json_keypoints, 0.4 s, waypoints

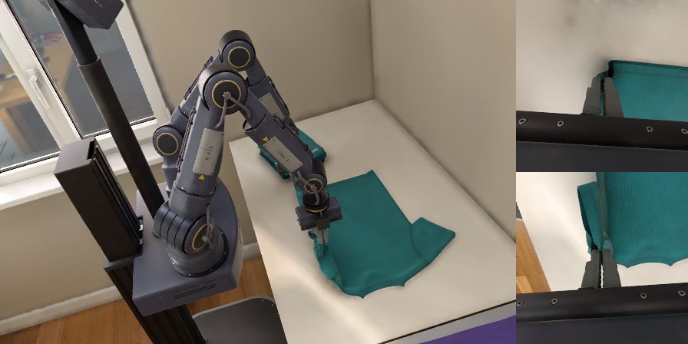R 392 -176 151, 0 0 -100, 100 0 0, 3. L 406 184 68, 0 0 -100, 100 0 0, 4. Base. Camera 227 -988 1048, 4 80 -60, 96 -20 -20
{"right": {"points": [391.6, -175.8, 271.2, 380.4, -175.9, 151.2, 403.0, -175.9, 151.2]}, "left": {"points": [406.2, 183.5, 187.9, 418.2, 183.7, 67.9, 394.6, 183.6, 67.9]}, "base": [0.0, 0.0, 0.000]}

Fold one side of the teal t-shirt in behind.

{"right": {"points": [436.0, -176.2, 270.3, 426.2, -176.2, 150.3, 446.2, -176.2, 150.4]}, "left": {"points": [422.8, 183.7, 188.0, 433.2, 184.0, 68.0, 413.2, 183.9, 68.0]}, "base": [0.0, -0.1, 0.000]}
